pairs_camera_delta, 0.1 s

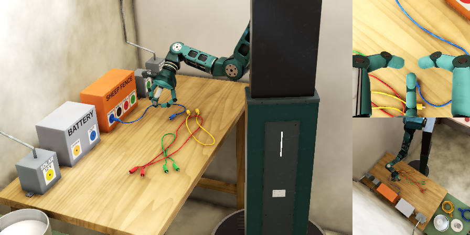R -79 -46 1975, -30 90 31, 27 -23 94, 26, tips 0 -22 136, 19 11 136, -18 10 136. Base. Camera 983, -6 -87 -49

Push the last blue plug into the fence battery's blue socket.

position x=+28 y=-7 z=+15 rotation rx=-7.4 ry=+4.9 rz=-1.0 thumb thumb_x=+0 thumb_y=-1 thumb_z=+0 index index_x=+0 index_y=+0 index_z=+0 middle middle_x=+0 middle_y=+0 middle_z=+0 | base forward=+0 left=+0 turn_left=+0.0
